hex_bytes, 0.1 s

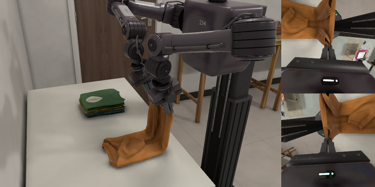R 51 485 974, 36 93 3, -85 34 -40, 4. L 114 484 839, 26 93 26, 85 -35 40, 3. Base. Camera 685, 1 44 90, 100 -1 0

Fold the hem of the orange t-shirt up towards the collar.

8058BB7E4800800800FD280874C7DE8037EA7FAFC3800800800
